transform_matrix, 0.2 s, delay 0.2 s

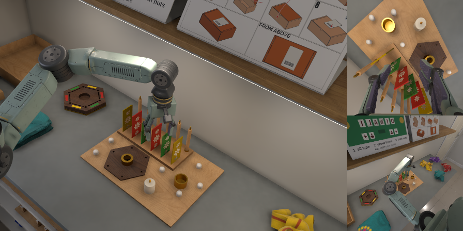R 696 -254 165, -1 0 -100, -80 60 1, 68. Base. Camera -28 -775 1025, 63 41 -66, 61 -79 9
matrix: -0.598 -0.801 -0.006 0.696 -0.801 0.598 0.004 -0.254 0.000 0.007 -1.000 0.165; gripper: 0.068
base: 0.000 0.000 0.000

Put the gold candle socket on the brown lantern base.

matrix: -0.599 -0.801 -0.004 0.680 -0.801 0.599 -0.001 -0.354 0.003 0.003 -1.000 0.142
